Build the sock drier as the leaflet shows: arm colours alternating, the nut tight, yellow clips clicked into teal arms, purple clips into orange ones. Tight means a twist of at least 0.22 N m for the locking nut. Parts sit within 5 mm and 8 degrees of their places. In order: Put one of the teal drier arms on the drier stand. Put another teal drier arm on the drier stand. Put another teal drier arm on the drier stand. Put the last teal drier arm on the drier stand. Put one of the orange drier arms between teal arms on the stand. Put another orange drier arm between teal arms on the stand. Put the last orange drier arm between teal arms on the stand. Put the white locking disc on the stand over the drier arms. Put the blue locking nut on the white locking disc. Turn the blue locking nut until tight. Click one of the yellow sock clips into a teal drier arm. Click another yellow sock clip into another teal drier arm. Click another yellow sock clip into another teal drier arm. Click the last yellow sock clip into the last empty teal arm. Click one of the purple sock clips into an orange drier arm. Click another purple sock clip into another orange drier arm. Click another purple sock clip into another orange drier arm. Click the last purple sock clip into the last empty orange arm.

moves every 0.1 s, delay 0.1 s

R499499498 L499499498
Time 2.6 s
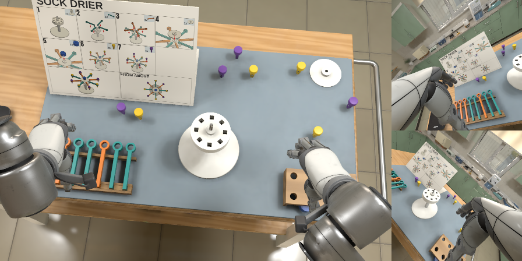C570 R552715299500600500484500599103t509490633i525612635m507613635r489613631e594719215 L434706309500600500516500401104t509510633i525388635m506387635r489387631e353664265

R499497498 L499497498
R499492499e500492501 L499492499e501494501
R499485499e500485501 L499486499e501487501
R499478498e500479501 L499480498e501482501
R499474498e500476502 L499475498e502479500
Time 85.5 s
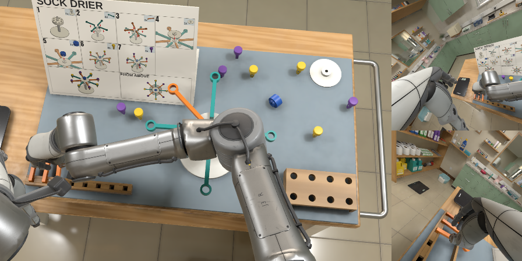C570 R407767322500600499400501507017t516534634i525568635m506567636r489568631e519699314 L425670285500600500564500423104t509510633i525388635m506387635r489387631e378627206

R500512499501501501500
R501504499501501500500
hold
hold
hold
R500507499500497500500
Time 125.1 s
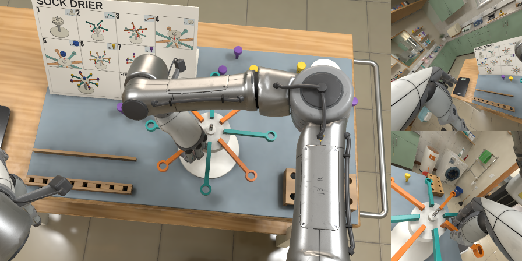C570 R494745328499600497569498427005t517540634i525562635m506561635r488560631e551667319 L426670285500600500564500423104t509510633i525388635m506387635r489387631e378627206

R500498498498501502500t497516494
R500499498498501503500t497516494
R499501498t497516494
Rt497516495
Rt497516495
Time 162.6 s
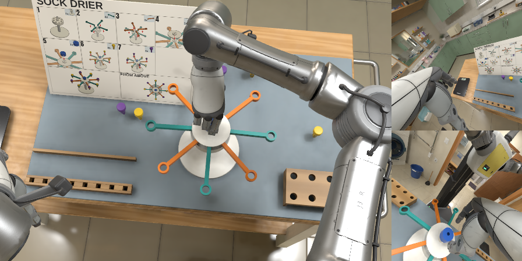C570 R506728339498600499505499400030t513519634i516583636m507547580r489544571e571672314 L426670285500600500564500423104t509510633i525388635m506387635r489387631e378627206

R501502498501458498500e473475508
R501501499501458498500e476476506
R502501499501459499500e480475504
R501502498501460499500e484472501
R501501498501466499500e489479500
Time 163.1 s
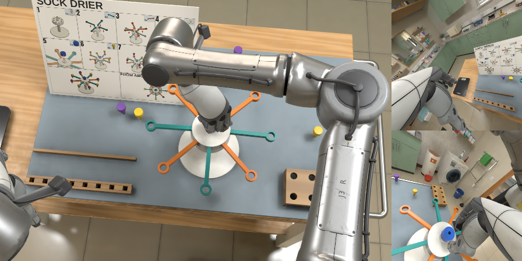C570 R506729339499600499573500432030t513519634i516583636m507547580r489544571e560658317 L425670285500600500564500423104t509510633i525388635m506387635r489387631e378627206

R501500498501476499500
R501500499501486499500
R501500499501494500500
hold
hold
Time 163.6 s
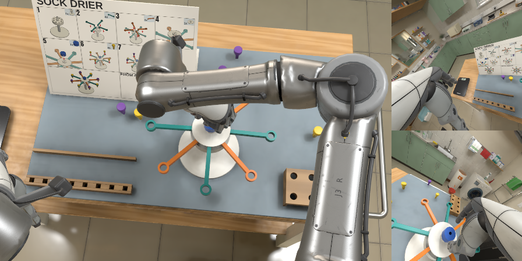C570 R507729339500600499594500466030t513519634i516583636m507547580r489544571e558653317 L426670285500600500564500423104t509510633i525388635m506387635r489387631e378627206

hold
R500507498
R501515499501500499500
R501518499
R500516499
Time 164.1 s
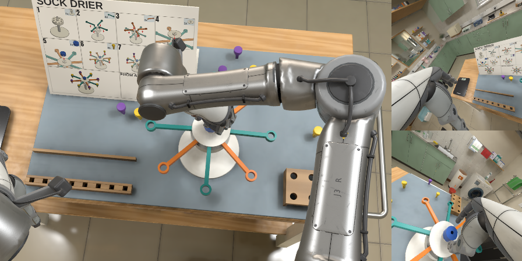C570 R507733339500600500594500466030t513519634i516583636m507547580r489544571e558654317 L426669285500600500564500423104t509510633i525388635m506387635r489387631e378627206

R500510498
hold
hold
hold
R500498499t500501500i500498500
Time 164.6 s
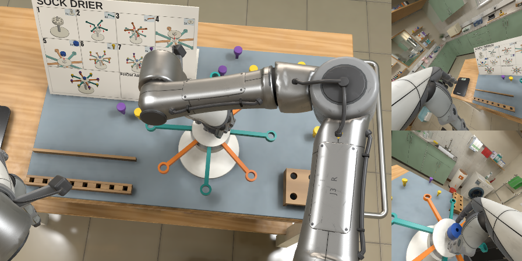C570 R507738339501600500594500466030t513519634i516583636m507547580r489544571e557657318 L426670285500600500564500423104t509510633i525388635m506387635r489387631e378627206

Rt501505500i500494500
Rt501508500i500491500
Rt501510501i500494500
R500499498t500503500i500494500
Ri500497499
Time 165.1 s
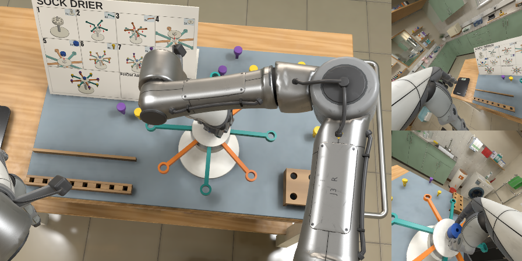C570 R507738339500600500594500466020t514525634i516575636m507547580r489544571e557657318 L426670285500600500564500423104t509510633i525388635m506387635r489387631e378627206

Rt500508497i501489497m500500498r500500498
Rt501518495i502482494m500500496r500500497
Rt502522494i503479494r500500497
Rt502522494m500500497r500500497
Rt502522494i503479494m500500497r500500497
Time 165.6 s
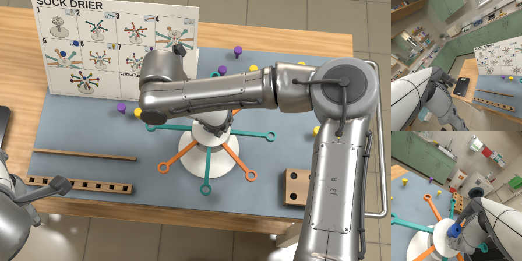C570 R507738339500600500594500466017t515526634i516572635m507547577r489544568e557657318 L426670285500600500564500423104t509510633i525388635m506387635r489387631e378627206

Rt501515497i502486497m500500497r500500497
Rt500509498i501492498m500500497r500501497
R500498498500502500500t500510498m500500497r500501497e495498501
R499499498500513500500t501510498m500500497r500501497
R499499498500525500500t501510498m500500497r500501497
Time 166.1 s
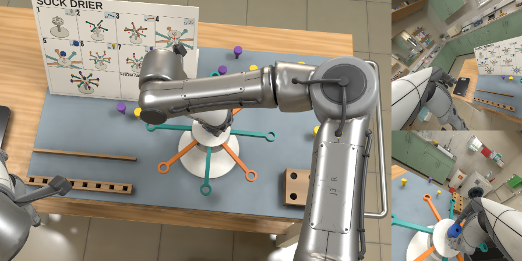C570 R507738339501600500593499462018t514526634i517573635m507548572r489545563e557656318 L426669285500600500564500423104t509510633i525388635m506387635r489387631e378627206

R500499498500538500500
R500499498500548500500t501510498i501489497m500501497r500501498
R499499498500553500500t501512498i501488497r500501499e507499498
R499499498500554501500t501514497i502486496
R499499498500554501500t501516497i502483496
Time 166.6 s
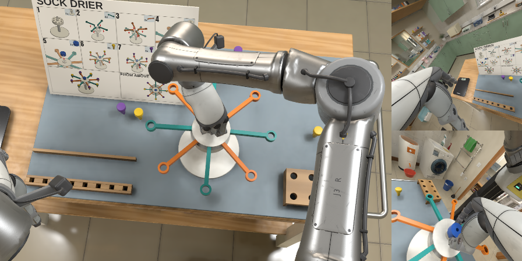C570 R507738339501600500537499407018t515526634i517573635m507549568r489546560e559656317 L426670285500600500564500423104t509510633i525388635m506387635r489387631e378627206

R499499498500554501500t501518496i502481495e527496491
R499499498500554501500t501520495i502479494
R499499499500554501500t502522494i503478493
R499499499500554501500t502522494e536487481
R499499499501554501500t502522494
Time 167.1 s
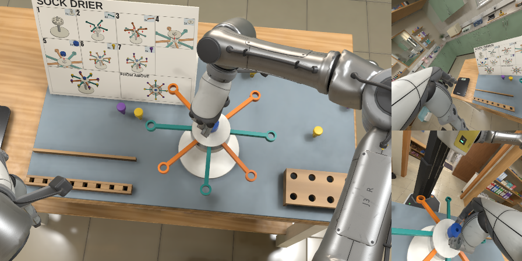C570 R507738339501600499442500418018t515526634i517572635m507549568r489547560e575653311 L426669285500600500564500423104t509510633i525388635m506387635r489387631e378627206

R500499500501554501500t502522494
R501500500501553500500t502522494
R501500500501544501500t502522494
R501499499501534501500t502521494
R501500500502529501500t502521494
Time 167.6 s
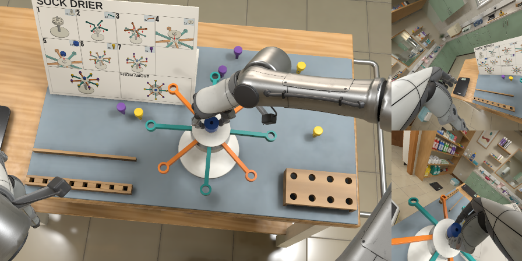C570 R506738339501600498400501495017t515527634i517572635m507549568r489547560e592646299 L425669284500600500564500423104t509510633i525388635m506387635r489387631e378627206

R501500500502528500500t502521494
R500499499501527500500t502521494
R500499498501526501500t502521494
R500499498501526501500t502521494
R500500498501529500500t502521494
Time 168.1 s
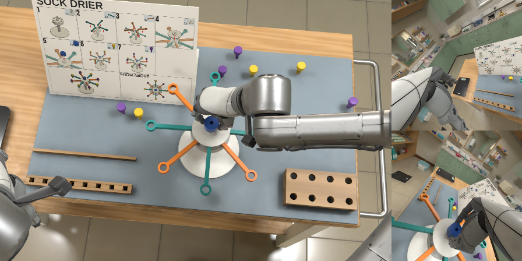C570 R506738339500600499410501544017t515527634i517572635m507549568r489547560e598645294 L426670285500600500564500423104t509510633i525388635m506387635r489387631e378627206

R500500498501537500500t502521494
R500499498501544500500t502521494
R500499499501549500500t502521494e483512517
R500499499501552500500t502521494
R499499499501554499500
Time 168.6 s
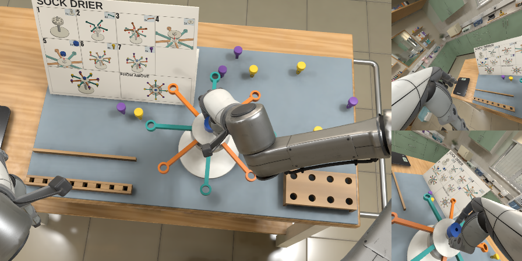C570 R506738339499600499466500594017t515527634i517571635m507549568r489547560e597649297 L426669285500600500564500423104t509510633i525388635m506387635r489387631e378627206

R499500499501554499500
R500499498500554498500e453515530
R500499498500553498500
R499499498500545497500t503522494i502481494
R499499498500535498500
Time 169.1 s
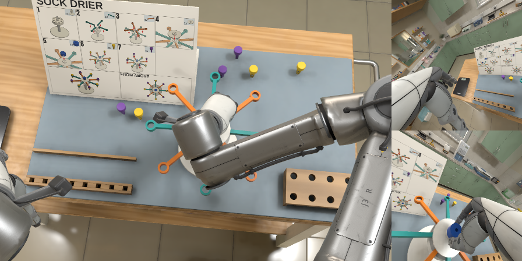C570 R507738339498600501559501580017t515526634i517571635m507549568r489547560e578657310 L425670285500600500564500423104t509510633i525388635m506387635r489387631e378627206

R499499498500520498500
hold
R499499499499501499500
hold
hold
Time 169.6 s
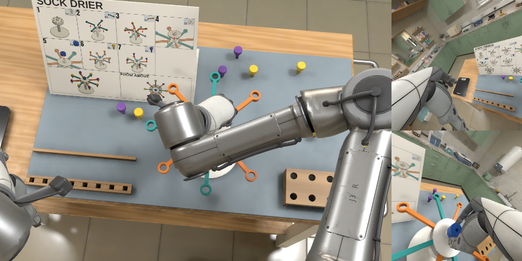C570 R507738339499600501577500563017t515526634i516571635m507549568r489547560e570659314 L426669285500600500564500423104t509510633i525388635m506387635r489387631e378627206

Rt502517496i502485496
Rt501507499i501494499
Rt500499500i500501500
hold
R500499498t500499500
Ri501500500
Rt499498500i500502500
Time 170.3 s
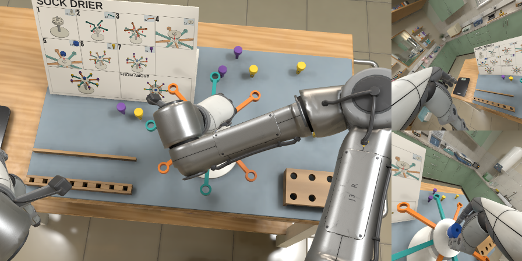C570 R507738340500600500577500563020t514524634i516573635m507549568r489547560e570659314 L425670285500600500564500423104t509510633i525388635m506387635r489387631e378627206

Rt499495500i500507500m500499503r500499503
Ri500508500m500498507r500498506
Rt500498500i500505500m500498508r500497507
R500499498500499500500m500499508r500498507
R500499498500489500500m499500506r500499505e504496498
R500499499500477500500
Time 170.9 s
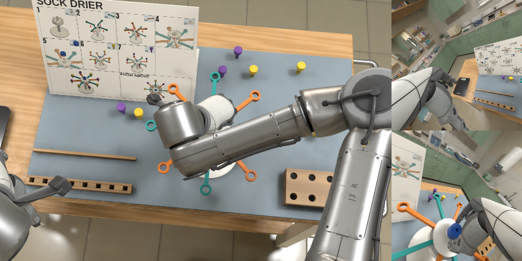C570 R507738339500600500577500564027t514520634i516581635m507546576r489543568e570659314 L426670285500600500564500423104t509510633i525388635m506387635r489387631e378627206

R500498499500463500500r500500502
R500498498500452501500m500501501
R500498498500447501500
R500499497501446501500
R500499497501445502500
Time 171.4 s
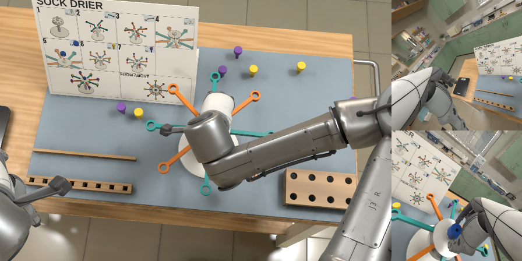C570 R506738340501600499518500598027t514521634i516581635m506547580r489543571e585655306 L426669285500600500564500423104t509510633i525388635m506387635r489387631e378627206

R500498498500445502500
R500498498500448501500
R501498498499451501500
R501498499499458502500
R500497500500466502500e498490499
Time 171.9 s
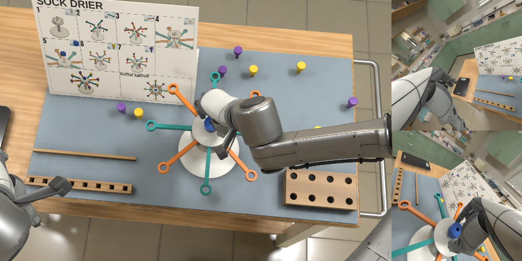C570 R506738339502600499429502570027t514521634i516581635m507547580r489543571e599648294 L426669285500600500564500423104t509510633i525388635m506387635r489387631e378627206

R500498499500471502500
R499498499500473501500
R500499499500474500500
R500498498500473499500
R499498497500471500500
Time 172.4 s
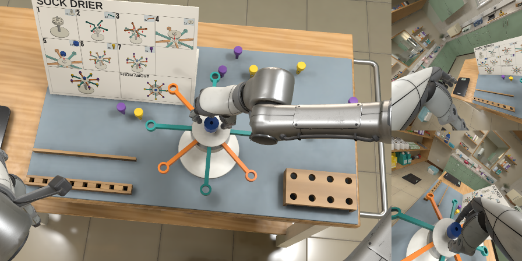C570 R507738340500600500402500522027t514521634i516581635m507547580r489543571e597644295 L426670285500600500564500423104t509510633i525388635m506387635r489387631e378627206

R498498497499470500500
R499498497499462499500
R499498497499453499500
R499499497499447499500
R500499498499445499500
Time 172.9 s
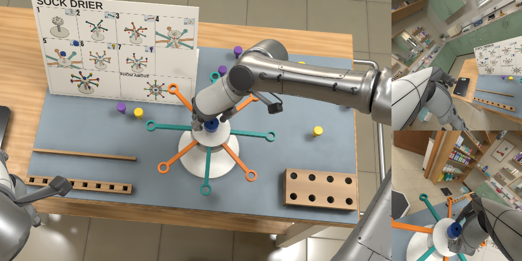C570 R506738339499600501409500458027t514521634i516581635m507547580r489543571e588647303 L426669285500600500564500423104t509510633i525388635m506387635r489387631e378627206

R500499498499445499500e456516525
R501499498499446498500
R501499498500446498500
R501499498500445498500e459511516
R501500499501445498500
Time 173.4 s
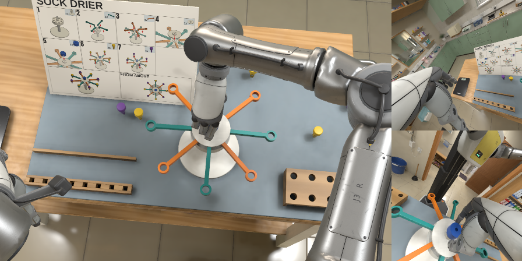C570 R506738339498600500486499401027t514521634i516581635m507547580r489543571e569655314 L425670285500600500564500423104t509510633i525388635m506387635r489387631e378627206

R501499499501446498500
R501499499501446498500e478505506
R501499499501446498500
R501499499502453498500
R500499499502464498500e495500501
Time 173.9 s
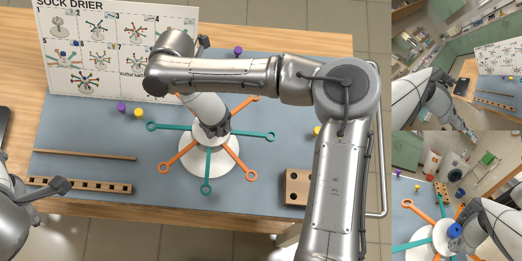C570 R507738339499600499576500435027t514521634i516581635m507547580r489543571e557657317 L425670285500600500564500423104t509510633i525388635m506387635r489387631e378627206

R500499499501479499500
R500499499501492499500
hold
hold
hold
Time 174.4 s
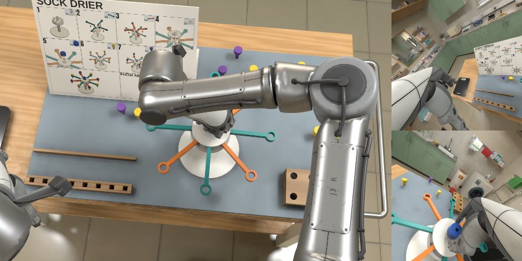C570 R507738339500600500594500465027t514521634i516581635m507547580r489543571e557656318 L426670285500600500564500423104t509510633i525388635m506387635r489387631e378627206

hold
R500498499t500503500i500498500
R500499500500500501500t501505500i500495500
hold
R500499499t501504500i500495500
Rt501503500i500495500
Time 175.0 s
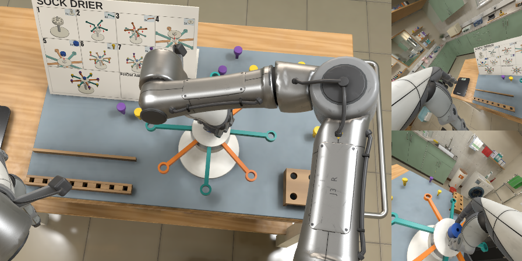C570 R507738340500600500594500465020t514525634i516577635m507547580r489543571e557657318 L426670285500600500564500423104t509510633i525388635m506387635r489387631e378627206

Rt501503500i500495500
Rt500499500i500499500
Rt501508498i501492498m500500499r500500499
Rt501516496i502484496m500500496r500500497
R500499498500502500500t502522494i503479493
R500498498500512500500t502521494m500500497r500500497
R500498498500525500500t502522494i503479493m500500497r500500497
